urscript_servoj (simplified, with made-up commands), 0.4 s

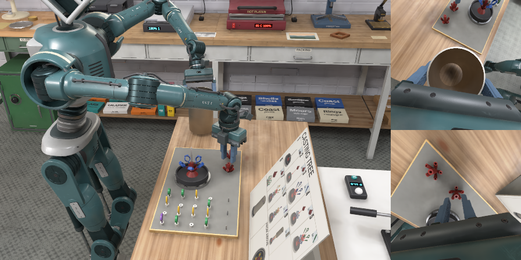R joints 94 16 -120 60 110 -67 -18, 582 -131 74, 1 1 -100, 84 -54 0, 27. L joints 113 52 -131 111 -61 34 -38, 455 147 148, 14 -54 -83, -96 -26 0, 99. Torso joints 484. Base. Camera 631 -1253 866, -12 85 -52, 99 13 -2
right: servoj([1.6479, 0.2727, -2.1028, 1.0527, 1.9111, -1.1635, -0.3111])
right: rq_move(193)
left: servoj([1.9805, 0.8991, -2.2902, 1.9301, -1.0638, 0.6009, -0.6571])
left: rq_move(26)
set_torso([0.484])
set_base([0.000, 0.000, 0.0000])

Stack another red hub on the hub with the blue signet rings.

right: servoj([1.6360, 0.2672, -2.1025, 1.0373, 1.9092, -1.1647, -0.3189])
left: servoj([1.9870, 0.9037, -2.2893, 1.9346, -1.0628, 0.6047, -0.6559])
left: rq_move(56)
set_base([0.000, 0.000, -0.0003])
